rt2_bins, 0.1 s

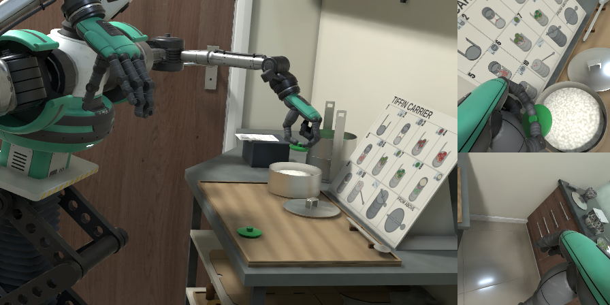R 327 -335 311, -1 0 -100, 98 -18 -1, 96, tips 15 -12 123, 21 106 124, 4 106 125, -13 107 122, -28 104 102. L 500 400 114, -3 -13 -99, -99 12 2, 2, tips 18 -34 106, 20 -57 108, 7 -45 62, -10 -43 56, -22 -42 51. Base. Camera 838 -1458 535, -26 94 -23, 95 29 8

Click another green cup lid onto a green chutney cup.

0 128 128 128 128 128 128 0 128 128 128 128 128 128 128 128 128 128 128 128 128 128 128 123 146 130 128 128 128 255 128 128 128 128 128 128 128 128 128 128 128 128 128 128 128 128 128 128
